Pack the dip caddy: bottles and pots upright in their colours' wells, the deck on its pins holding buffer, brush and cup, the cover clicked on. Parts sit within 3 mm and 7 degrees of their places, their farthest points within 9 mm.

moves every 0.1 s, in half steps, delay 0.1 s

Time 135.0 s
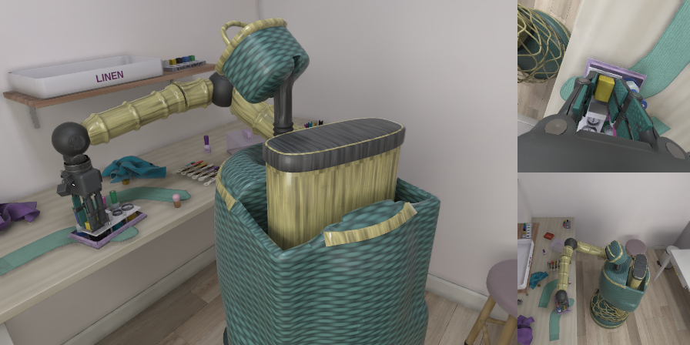C525 R380634471501600500412501547032e469564550

hold
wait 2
R502476500
R506452504500500500513
R517440513
R529442526
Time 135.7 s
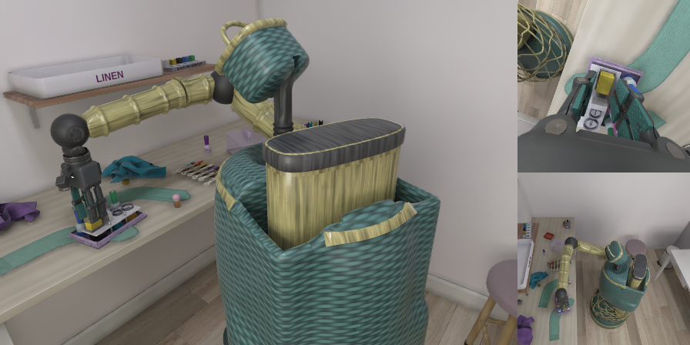C525 R381627471501600500412501547042e471562550

R548458546500502500500
R567476563
R578490572500502500500
R580498574
R580506574
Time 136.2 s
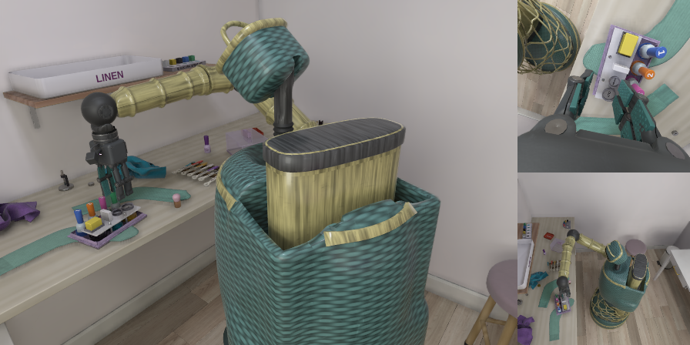C525 R397619487500600500412500548045e487557562

R580512574500502498500
R580518574
R578524572500502498500
R572532566e581528550
R565540559500502498500e572532544
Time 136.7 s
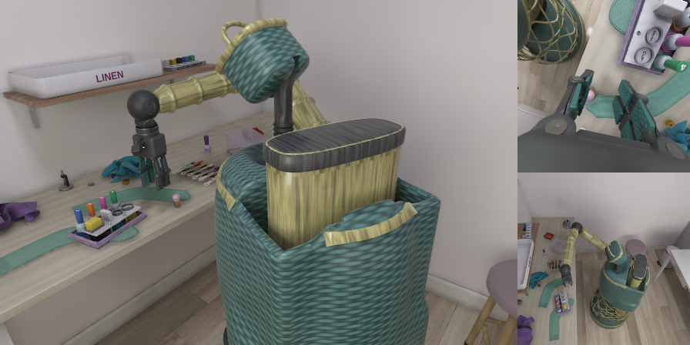C525 R419623506500600499413500549045e512560578

R546538542e552526529
R527530525e529518517
R511518509e510508507
Re500502500
R498500500
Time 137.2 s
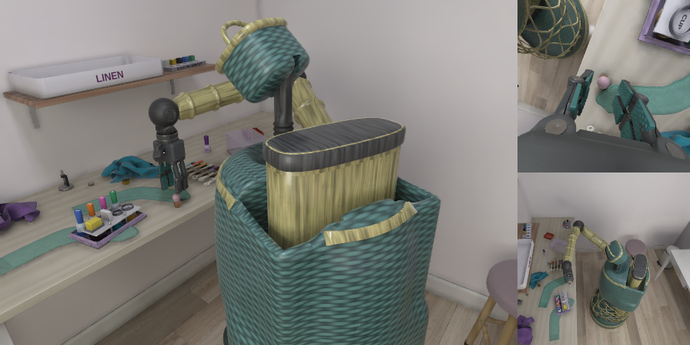C525 R428631515500600499413501550045e525567586

hold
hold
hold
R500500498
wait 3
R500516500
R502534500
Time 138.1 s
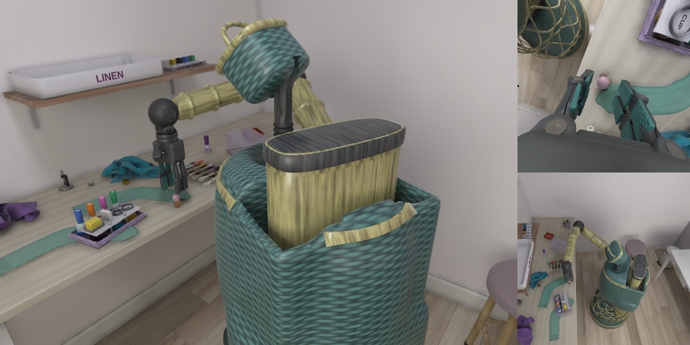C525 R428631514500600499413501550045e525567585

R502546500
R502548500
R500538500
R500522498500500500472
R500512500
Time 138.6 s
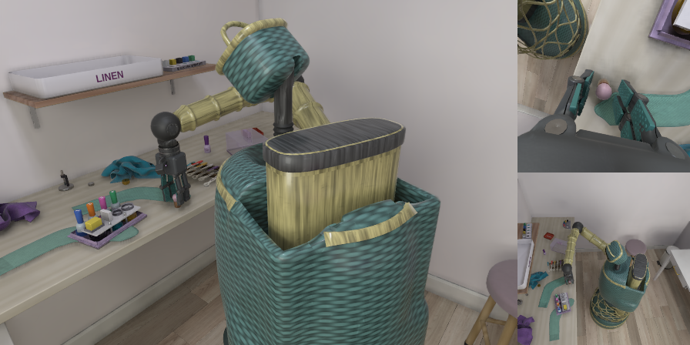C525 R428642515501600499413501550045e523571587

hold
hold
hold
hold
hold
R494484494
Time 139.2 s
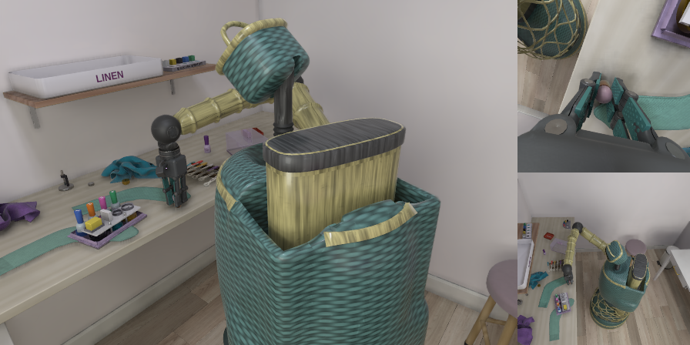C525 R428644515501600499413501550021e523572587

R481468487
R463452474e463478480
R446442465502498500500e446474471
R434440455
R425444450500498500500
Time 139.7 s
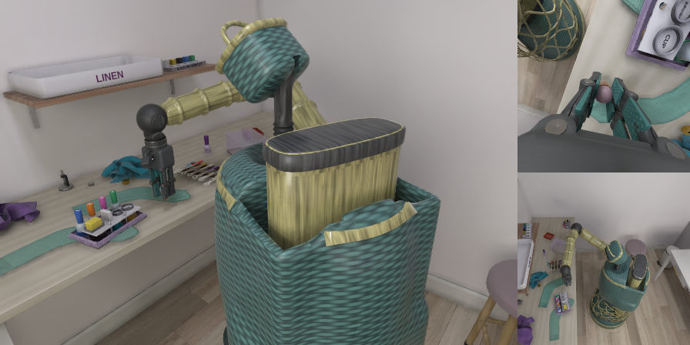C525 R419632509501600500413501549021e515567583

R419448448
R419456446500498502500
R419468446500496502500
R423480450
R442496463
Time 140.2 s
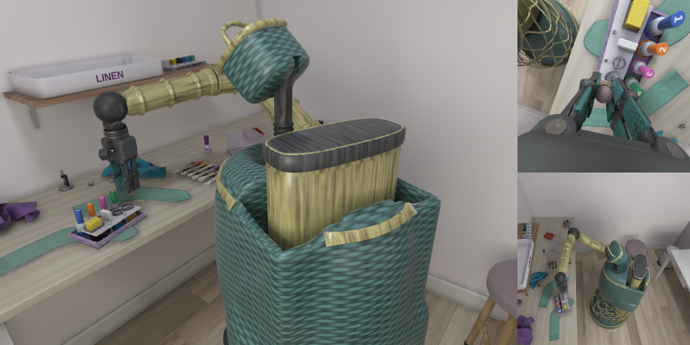C525 R394620493501600500412501547021e490560565

R465508476
R485510491
R496504498
hold
hold
R500516500500498500500
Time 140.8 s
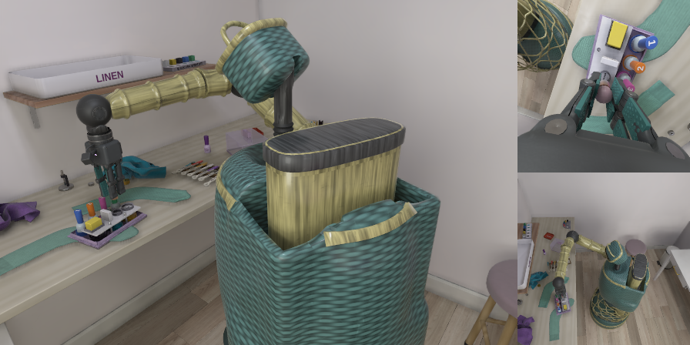C525 R390621490501600500412501547021e485560562

R498532500
R498542500
R500542500
R500534498
R500524500
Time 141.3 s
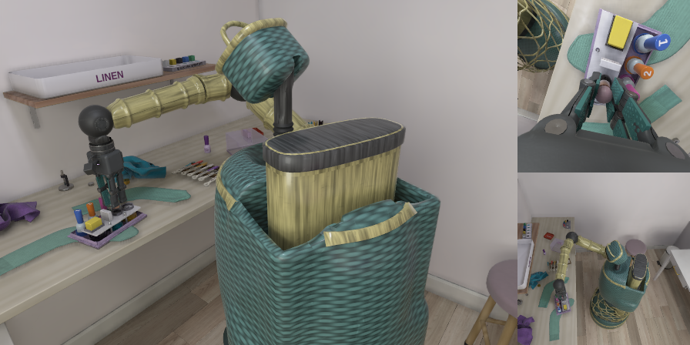C525 R389629489501600500411501546021e484564563

R500516500
R500512500
R500506500
R500502500
hold
